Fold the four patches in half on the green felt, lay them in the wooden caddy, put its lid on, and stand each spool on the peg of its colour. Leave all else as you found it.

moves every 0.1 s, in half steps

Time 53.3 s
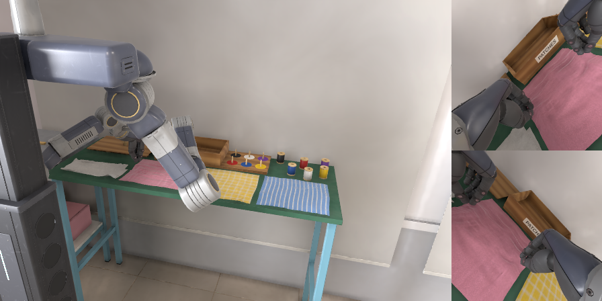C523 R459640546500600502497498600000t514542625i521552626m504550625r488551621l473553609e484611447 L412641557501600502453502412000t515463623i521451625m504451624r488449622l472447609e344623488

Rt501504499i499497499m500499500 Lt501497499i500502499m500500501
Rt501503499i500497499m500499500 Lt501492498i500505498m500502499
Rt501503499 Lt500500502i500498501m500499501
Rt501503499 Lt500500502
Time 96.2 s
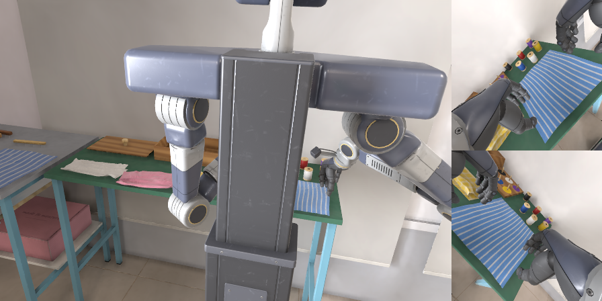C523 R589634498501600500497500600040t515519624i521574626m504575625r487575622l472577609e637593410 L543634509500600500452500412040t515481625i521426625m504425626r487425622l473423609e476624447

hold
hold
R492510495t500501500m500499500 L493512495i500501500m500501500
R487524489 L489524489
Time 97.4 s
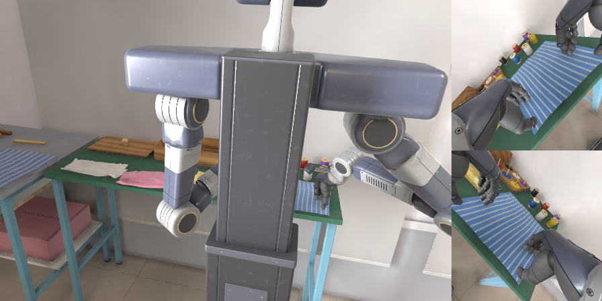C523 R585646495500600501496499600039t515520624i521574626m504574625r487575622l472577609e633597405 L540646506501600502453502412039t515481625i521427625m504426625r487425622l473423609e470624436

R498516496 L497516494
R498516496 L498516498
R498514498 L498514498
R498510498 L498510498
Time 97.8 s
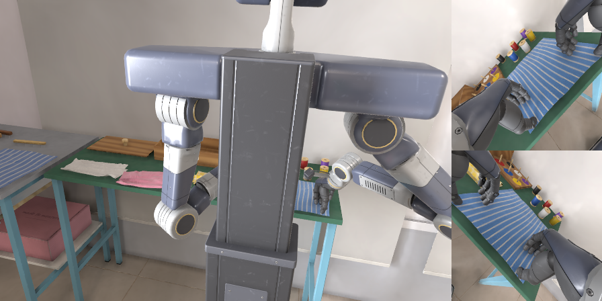C523 R584650494500600501496499600039t515520624i521574626m504574625r487575622l472577609e632598404 L539650505501600502453502412039t515481625i521427625m504426625r487425622l473423609e469624434

R500506498 L498506498
hold
Ri500499500
hold
Rt500503501i500494500m500496500r500496500l500496500 Lt500496500i500504500m500505500r500504500l500503500
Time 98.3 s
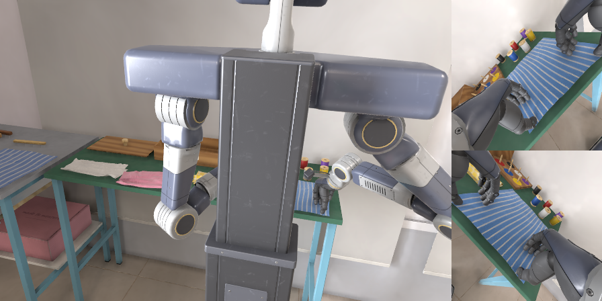C523 R584650494500600501496499600039t515520624i521574626m504574625r487575622l472577609e632598404 L539650505501600502453502412039t515480625i521427625m504426625r487425622l473423609e469624434

Rt500504500m500495500r500495500l500495500 Lt500495500i500505500r500505500l500504500
Rt500505500i500493500m500495500r500495500l500495500 Li500505500m500506500r500505500l500504500
R500506500502500500500t500506500i500493500m500495500r500495500l500495500 Lt500494500i500505500m500506500r500505500l500504500
Ri500493500m500495500r500495500l500495500 Lt500494500i500505500m500506500r500505500l500504500
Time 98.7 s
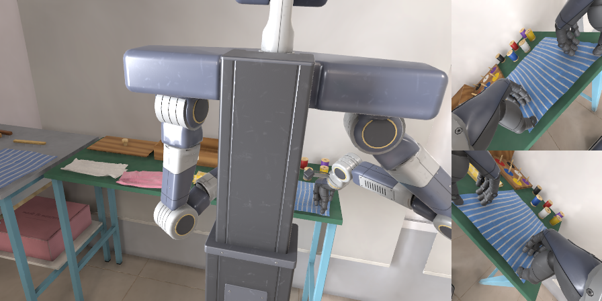C523 R584650494500600501496499600031t514521625i521567626m504568625r487569622l472571609e632598404 L539650505501600501453502412031t515479625i521433625m504433626r487431622l472428609e469624434

Rt501501500i500492500m500495500r500495500l500495500 Lt500498500i500505500m500506500r500505500l500505500
Ri500493500m500495500r500495500l500495500 Lt500499499i500505500m500506500r500505500l500505500
Ri500492500m500495500r500495500l500495500 Li500505500m500506500r500505500l500505500
Ri500492499m500494500r500495500l500495500 Li500506500m500506500r500505500l500506500
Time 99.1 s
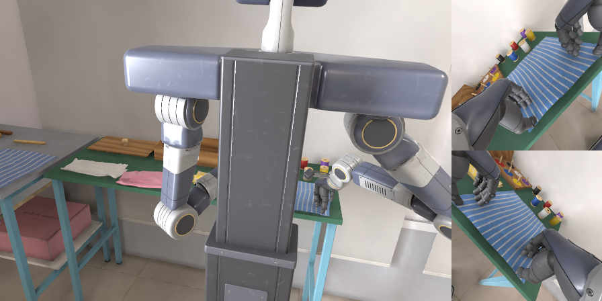C523 R584650494500600502496498600025t514520625i521559627m504561626r487562622l472564609e632598404 L539650505501600501453502412025t515479624i521439626m504441626r487438622l472434610e469624434

Ri500491499m500494500r500495500l500495500 L498506500i500506500m500506500r500505500l500506500
Ri500491498m500494499r500495500l500495500 Li500506500m500506500r500505500l500506500
Ri500493498m500494499r500495500l500495500 Li500506499m500506499r500505500l500506500
Rm500495500r500495500l501495500 Li500507499m500506499r500505500l500506500
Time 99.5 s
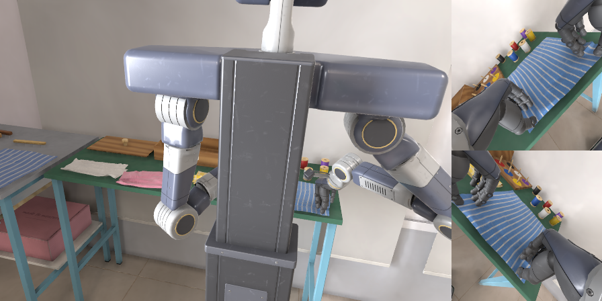C523 R584650494500600501496499600015t514521625i521548625m504554625r487556622l472558609e632598404 L540650505501600502453502412018t515479624i521446626m504448626r487444622l472442610e469624434

Rm500496501r500494500l501495500 Lm500506499r500506500l500506500
Rm500495500r500494500l500495500 Li500504499m500504500r500506500l501506500
Rt501508499i500501500m500499499r500495500l500494500 Lt500494500i500501500m500501500r500506500l501506500
Rt501516497i499497499m500498498 Lt501486498i500504499m500501499
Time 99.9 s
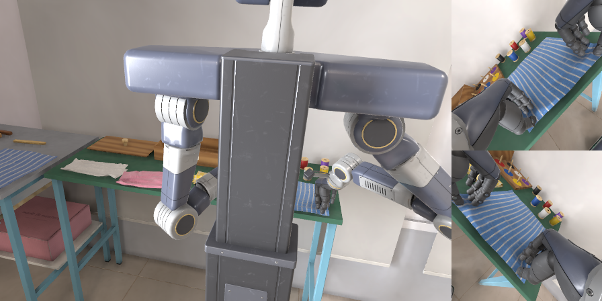C523 R584650494500600501496499600012t514521625i521547624m504549625r487549622l472551609e632598404 L539650505501600502453502412011t515478624i521451625m504453625r487451622l472449610e469624434

Rt502524495i499493498m500497498 Lt502479496i499508497m501504498
Rt502523494i499492497m501496498 Lt502477494i499510496m501505498
Ri499492497m501496499 Li499508497
Rt502516495i499491496m500495499 Li499509496
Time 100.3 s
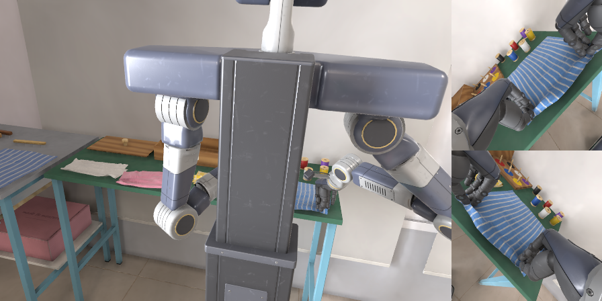C523 R584650494500600501496499600000t515533623i521546624m505546624r487547622l472549609e632598403 L539650505501600502453502412000t516466623i521454624m505456624r487453622l473452610e469624434

Rm500496499 Lt501485496
Ri498491496m500496499
Rt502516495
Lt501484495
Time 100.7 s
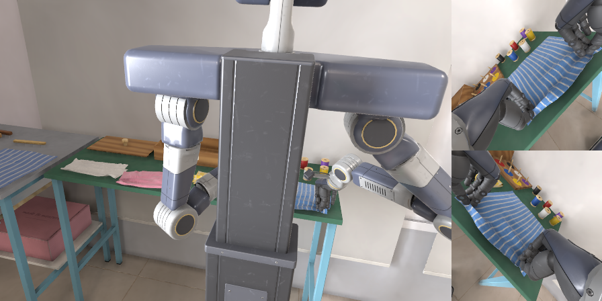C523 R584650494500600502496498600000t514535623i521545624m504545624r487547622l472549609e632598403 L539650505501600502453502412000t515466623i522454624m505456624r487453622l473452610e469624434

hold
hold
hold
L498504500502500500500
hold
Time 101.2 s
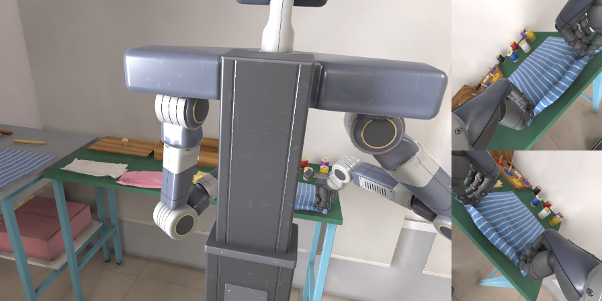C523 R584650494500600502496498600000t514535623i520546624m504545625r487547622l472549609e632598403 L539650505501600502453503412000t515466623i522454624m505455624r487453622l473452610e469624434

hold
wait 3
R502494500 L498494498
R502484498 L498484498
R500472498502500500500 L498472500
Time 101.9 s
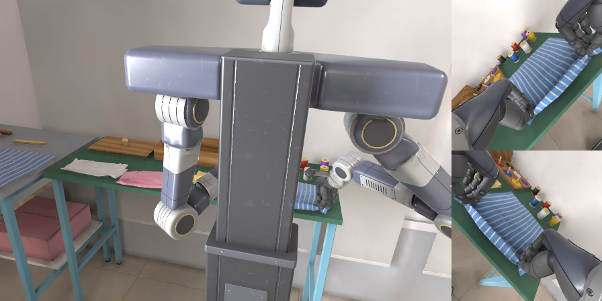C523 R585648494500600502496498600000t514536623i520546624m504545625r487547622l472549609e633598403 L539648505501600502453503412000t515465623i522454624m505455624r487453622l473452610e469624434

R498466498 L498466498
R498464498 L498464496
R500464498502500498500 L498464498502500500500
R500470498 L498470498
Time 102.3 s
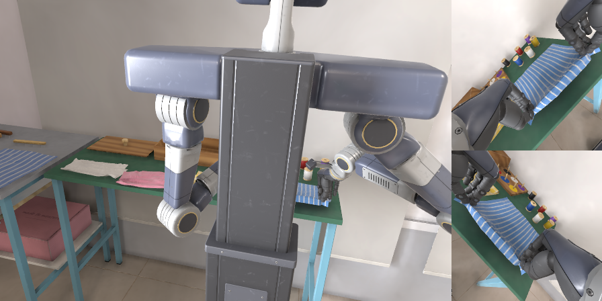C523 R585641494501600503496497600000t514536623i520546624m504545625r487547622l472549609e634596404 L539641505501600503453503412000t515465623i522454624m505455624r487453622l473452610e470625437

R498476498 L498476498
R498486498 L498486498
hold
hold
hold
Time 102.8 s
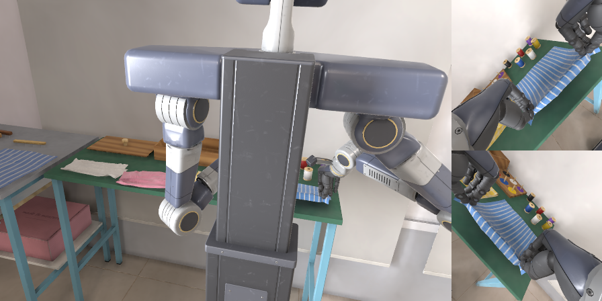C523 R585638494501600503496497600000t514536623i520546624m504545625r487547622l472549609e634596405 L539638505501600503453503412000t515465623i522454624m505455624r487453622l473452610e471625439

R498472496502500500500 L498474498502500500500
R499446494504500500500 L496446496504500500500
R499438494506500497500 L495436494506500499500
R500440496506500497500 L495440494506500499500
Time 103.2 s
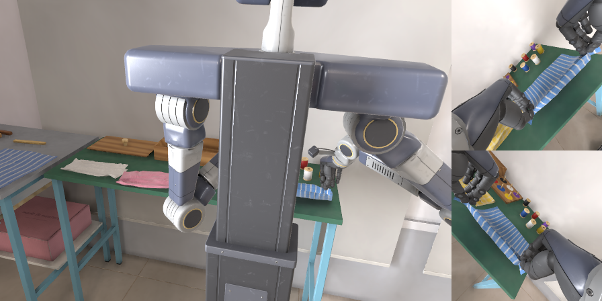C523 R585627493502600506496494600000t514536623i520546624m504545625r487547622l472549609e636594405 L539627504501600507453507412000t515465623i522454624m505455624r487453622l473452610e473625442

R498442496506500499500 L498442496506500497500
R497444494506500497500 L498444496
R497444494506500497500 L496446496504500500500
R498446496506500499500 L496446496508500499500
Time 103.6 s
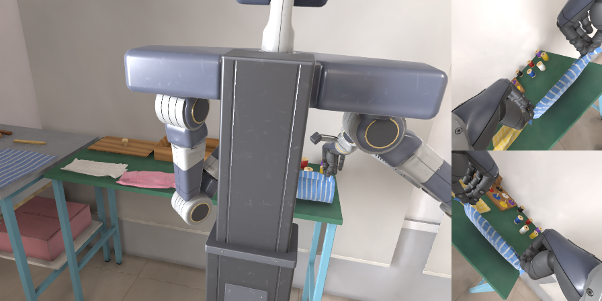C523 R585615493503599511496489599000t514537623i520546624m504545625r487547622l472549609e638592408 L539615504502599511453510412000t515465623i522454624m505455624r487453622l473452610e478624450

R498446496508500497500 L497446494508500499500
R497444494508500497500e514482521 L497444494508500497500
R497448494508500497500e514482519 L496448496508500497500
R498456496508500497500e512486517 L496456496508500499500
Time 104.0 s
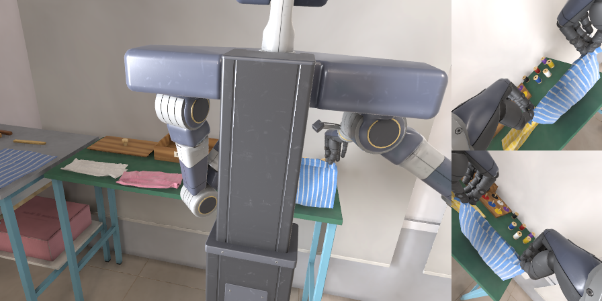C523 R585603492504598517496483598000t514537623i520546624m504545625r487547622l472549609e640589413 L538603503504599517454517413000t515465623i522454624m505455624r487453622l473452610e483622457

R498466498508500499500 L498466498508500499500
R498474500506500499500 L498474498506500497500
R500482502 L498482502
R500488504 L499490506
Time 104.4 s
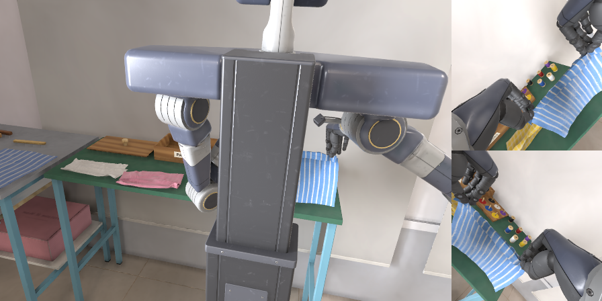C523 R585599493504598520496480598000t514537623i520546624m504545625r487547622l472549609e641587415 L539599504505598520454520414000t515465623i522454624m505455624r487453622l473452610e486621461

R501500510 L501500510
R501512514498500500500 L501510514498500500500
R504518518 L502520518
R504522522498500500500 L502524522498500500500
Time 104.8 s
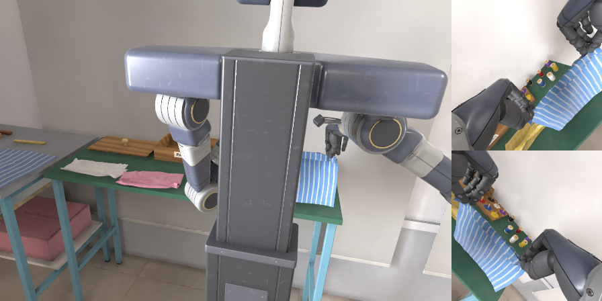C523 R586601497504598519496481598000t514537623i520546624m504545625r487547622l472549609e641588416 L540601508505598519454519413000t515465623i522454624m505455624r487453622l473452610e486621461

R504528526496500500500 L502528524496500502500
R504534528494500501500 L502532528494500503500
R507538530492500501500 L505538532492500501500
R507540532492500501500 L505540534492500501500
